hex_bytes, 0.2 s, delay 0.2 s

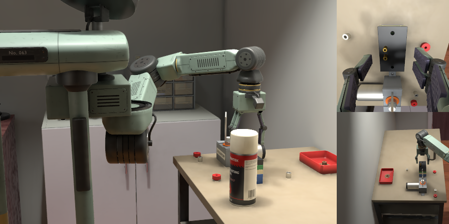R 236 364 1357, 0 100 0, -98 0 -21, 72. Base. Camera 486, 0 20 98, 100 1 0

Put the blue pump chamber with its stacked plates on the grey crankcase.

8027FF821800800800657800800800
